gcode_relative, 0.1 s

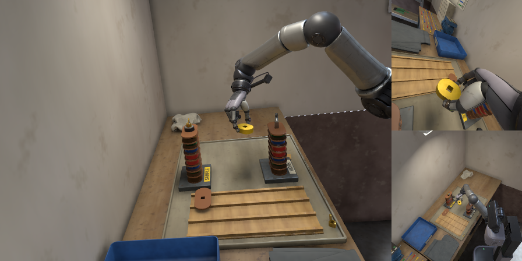R 395 -411 212, -6 28 -96, 97 23 0, 24, tips 12 13 104, 12 63 105, 5 38 53, -8 36 47. Base. Camera 935 432 622, -38 -85 -38, -89 45 -11

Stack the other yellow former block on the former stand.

G91 G1 X-6.6 Y-0.1 Z10.4 A0.0 B0.0 C-4.0 S9.5
